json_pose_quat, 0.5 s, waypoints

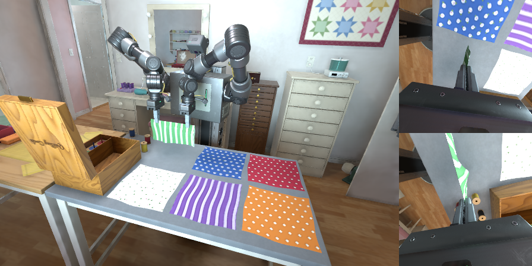R 373 -103 190, 0 0 -100, 99 17 0, 2. L 342 72 189, -1 0 -100, 99 17 -1, 2. Base. Camera 1183 530 590, -82 -38 -42, -44 90 3
{"right": {"position": [0.373, -0.103, 0.190], "rotation": [0.001, -0.644, -0.765, -0.001], "gripper": 0.002}, "left": {"position": [0.342, 0.072, 0.189], "rotation": [0.002, -0.645, -0.764, 0.001], "gripper": 0.002}, "base": [0.000, 0.000, 0.000]}

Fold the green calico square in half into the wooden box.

{"right": {"position": [0.377, -0.101, 0.198], "rotation": [0.002, -0.663, -0.749, -0.002], "gripper": 0.000}, "left": {"position": [0.353, 0.075, 0.197], "rotation": [0.005, -0.661, -0.750, -0.002], "gripper": 0.000}, "base": [0.000, 0.000, -0.001]}
